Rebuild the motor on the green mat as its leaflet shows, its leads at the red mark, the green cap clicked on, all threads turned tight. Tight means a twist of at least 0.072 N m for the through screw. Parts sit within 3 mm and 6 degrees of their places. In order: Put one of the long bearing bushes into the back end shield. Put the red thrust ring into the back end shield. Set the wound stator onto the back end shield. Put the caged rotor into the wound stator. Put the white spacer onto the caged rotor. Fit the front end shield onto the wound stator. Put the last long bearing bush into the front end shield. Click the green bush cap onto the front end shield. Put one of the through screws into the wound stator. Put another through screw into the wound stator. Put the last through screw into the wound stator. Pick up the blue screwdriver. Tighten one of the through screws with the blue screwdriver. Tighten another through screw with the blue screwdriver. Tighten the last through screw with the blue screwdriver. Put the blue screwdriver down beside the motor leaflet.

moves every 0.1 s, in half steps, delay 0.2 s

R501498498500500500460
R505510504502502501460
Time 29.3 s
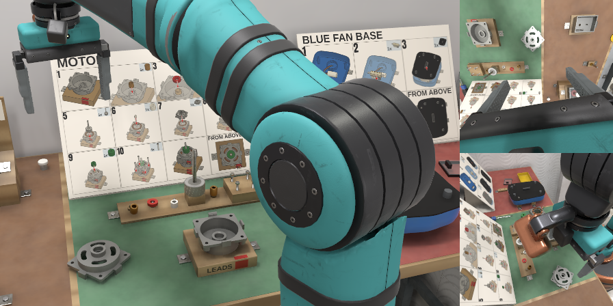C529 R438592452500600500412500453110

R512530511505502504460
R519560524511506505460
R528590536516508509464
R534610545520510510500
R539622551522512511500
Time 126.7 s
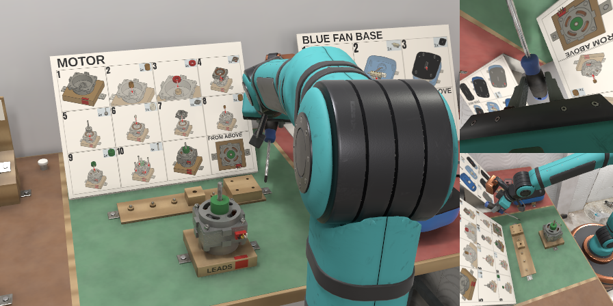C529 R526632524514564575402500517033

R468452459534524490500
R462452454538526488500
R455450447543528485500
R442450437549530481500
R431452429554534477500
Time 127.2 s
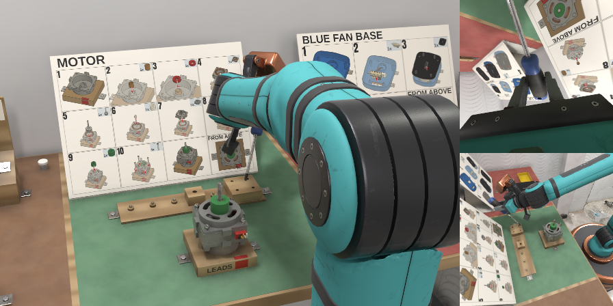C529 R519623516532543585406501535033

R418456422555536473500
R409462421555536469500
R401472422552536466500
R401482425549534467500
R413492439540530472500
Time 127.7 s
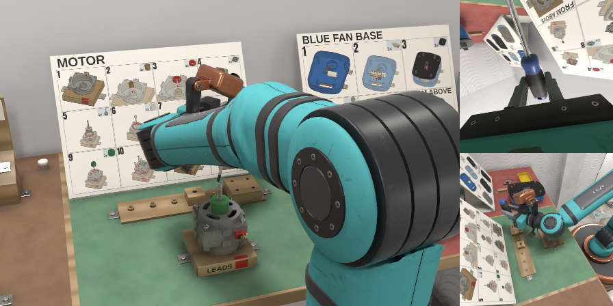C529 R503615501556503583417501556033

R434498454529524477500
R460500473518516486500
hold
hold
hold
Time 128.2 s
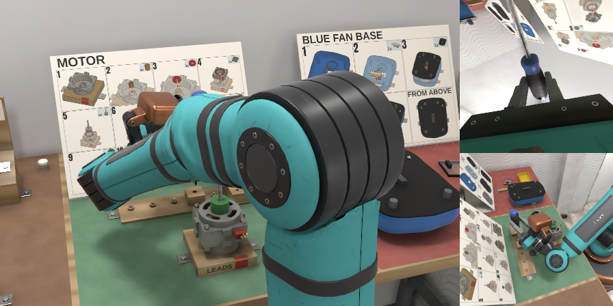C529 R489615492566477572426500568033

hold
hold
hold
R504500501
hold
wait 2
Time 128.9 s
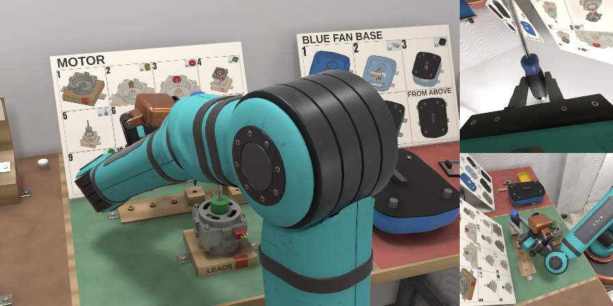C529 R489615493566477571427500568033

hold
R503510500499500502500
R506520499498500503500
R506530502495500506500
R509532504494500508500
R511532508490500510500
R513530512489500512500
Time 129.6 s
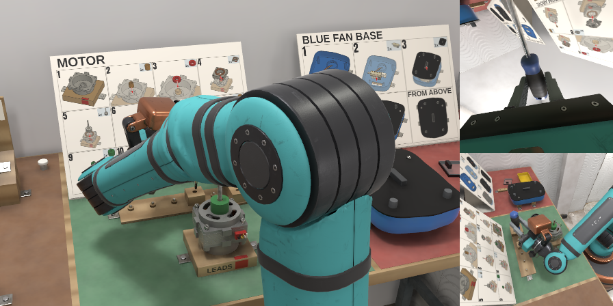C529 R490619493567480572427499568033

R515526513486500512500
R515522513486500512500
R511514508
hold
R503502500499500502500
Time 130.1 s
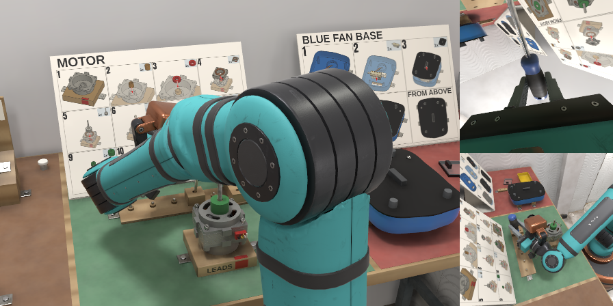C529 R493625496568491573427499568033

hold
hold
hold
R501502498500500500510
R501502498500500500509
hold
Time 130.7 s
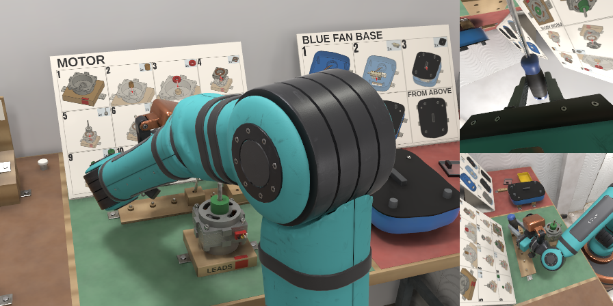C529 R493625496568493573427499568042

hold
R501496498499500502500
R501496498494500505500
R503498500486500512500
R503498500476500522500
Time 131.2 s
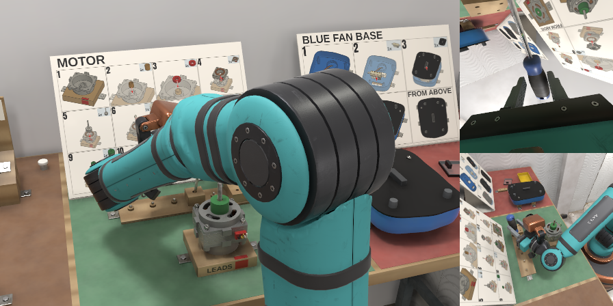C529 R493626496568494573427499568042

R503500500466500532500
R503498500456500542500
R501498498450500548500
R498498499446498550500
R500496497445498551500
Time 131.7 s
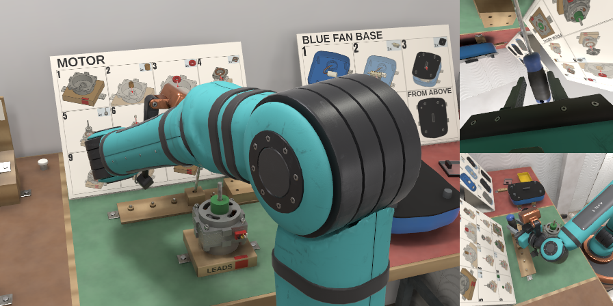C529 R493626496566526570427499569042

R498498499445498551500
R498496496445500551500
R498496496445500551500
R498496496445500551500
R498496496445500551500
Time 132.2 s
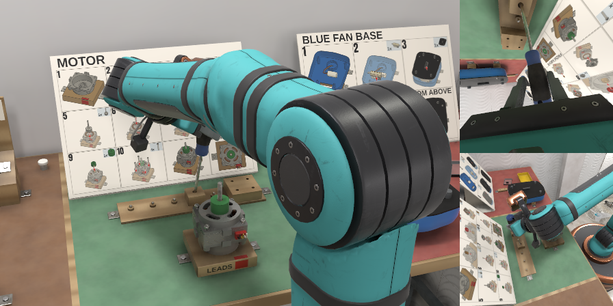C529 R493626496548571551427500569042

R495496496445498551500
R496496495445500551500
R496494495444500553500
R496494495445500551500
R496494495447500548500
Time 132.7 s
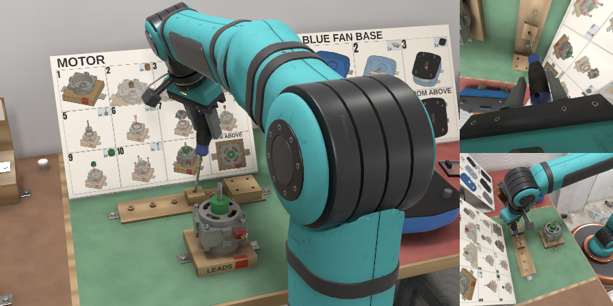C529 R493626496517597518427500568042

R496494495452500544500
R499494494461500536500
R499494494471500526500
R501496496482500514500
hold
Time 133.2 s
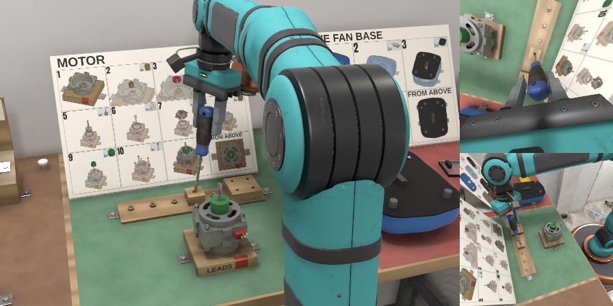C529 R492625495487598487427499568042

hold
hold
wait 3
R496496495
hold
hold
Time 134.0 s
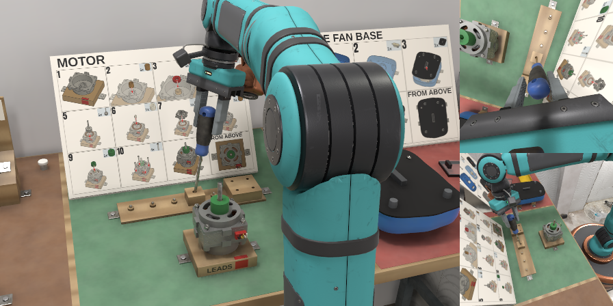C529 R492625495485597483427500568042

R498498496
hold
hold
R500498497500500500460
R500498497500500500460
R500498497500500500460
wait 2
R500496497502500501460
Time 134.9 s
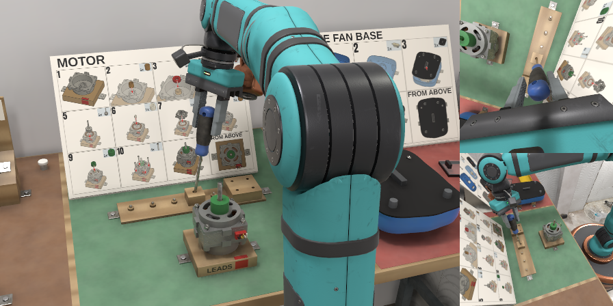C529 R492625495485597483427500568040

hold
hold
R498492496501500498500
R493482492506500495500
R489472487509500492500
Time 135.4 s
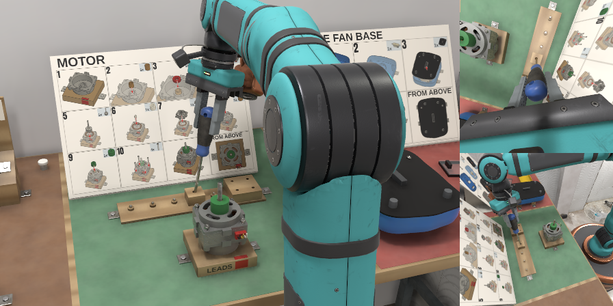C529 R492625495485597484427500568033

R487462483513500489500
R487460483513500489500
R488460486512500491500
R489452487510474493500
R491438488508428493500
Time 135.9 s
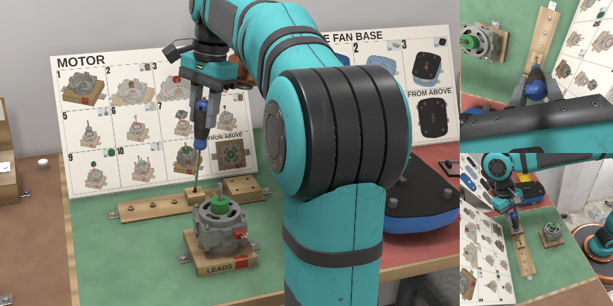C529 R489618492491599491427500568033

R493424482508386496500
R501420471507362498500
R513426455507358500500
R525436442507356500500
R534450433508356503500
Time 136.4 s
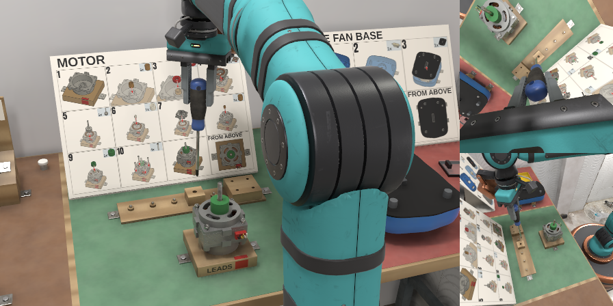C529 R489605488500600494400500504033

R539466430508358503500
R541480431506362505500
R541490431504364505500
R540494432502364504500
R537496433500362503500
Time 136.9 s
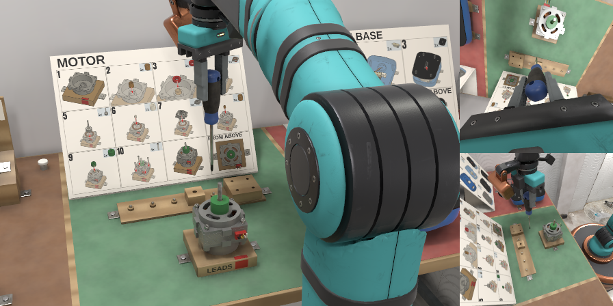C529 R496598475501600500443500418033

R533498432500358500500
R527498436500356500500
R521498444500356500500
R516498457498356499500
R510500470498356499500
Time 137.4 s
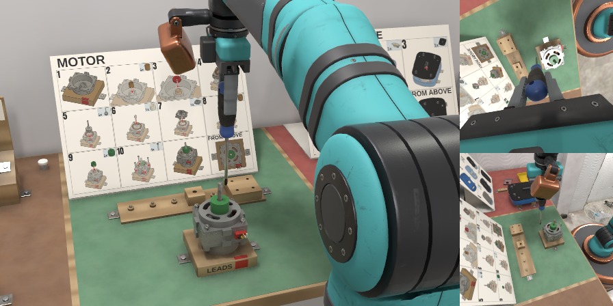C529 R503598462500600501538501408033

R506502482498356499500
R504504491500356500500
R504502495500382500500
R502502497500424500500
hold
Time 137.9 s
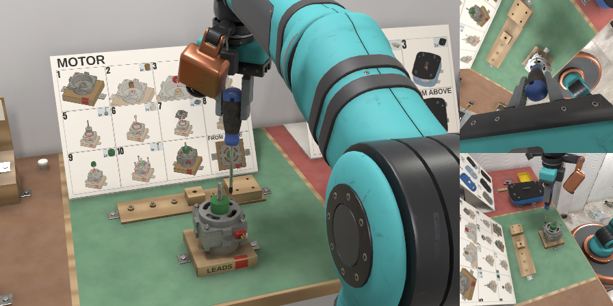C529 R504599458500600500598500483033

hold
hold
hold
R500504500
R502512501
R502520501
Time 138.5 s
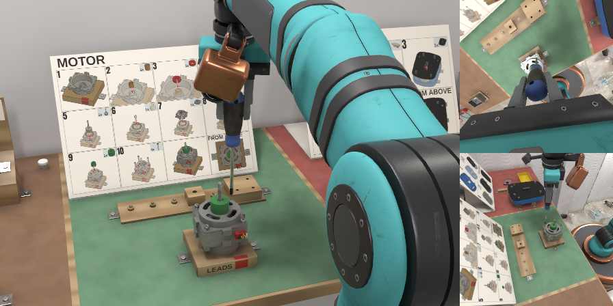C529 R504600458500600500600500497033

R502520501500506500500
R501512498500544500500
R501504498500588500500
R502500497500624500500
R502500497500638500500
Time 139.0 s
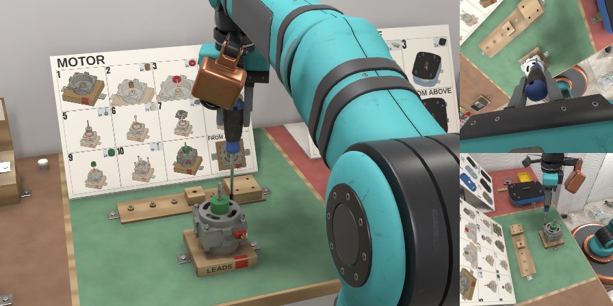C529 R504603459500600500598500479033

R502500497500642500500
R501500496500644500500
R501500496500644500500
R501500496500644500500
R501500496498642499500
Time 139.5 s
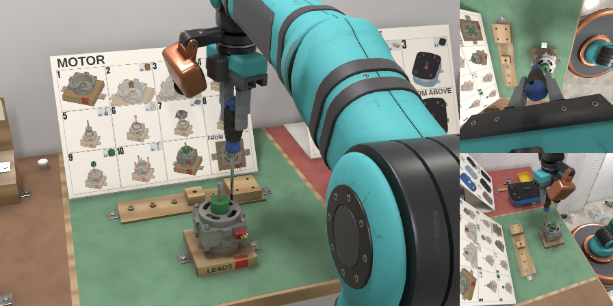C529 R505603458500600500536500407033

R501500496498644499500
R499500494498644499500
R499500494498644499500
R499500494498642499500
R498500496498642499500
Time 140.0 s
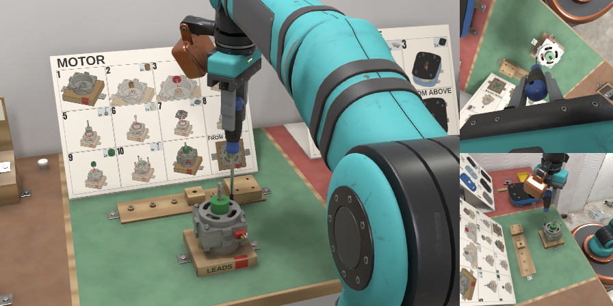C529 R504603458500600501440501420033

R498500496499644502500
R498500496499644502500
R498500496499644502500
R497500498499644502500
R497500498499644502500
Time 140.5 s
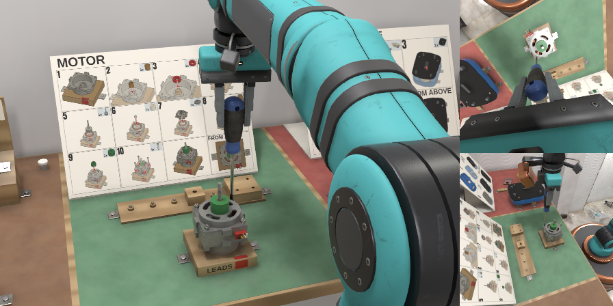C529 R504603458500600501400500508033

R497500498499644502500
R498500499499644502500
R498500499499644502500
R498500499499644502500
R498500499500644503500
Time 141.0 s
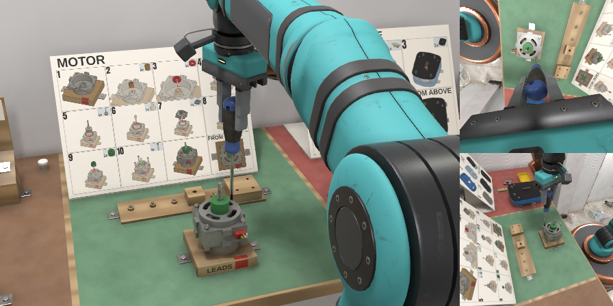C529 R504603458501600500455500589033

R498500499500642503500
R500500500500642503500
R500500500500642503500
R500500500500644503500
R501500498502624501500
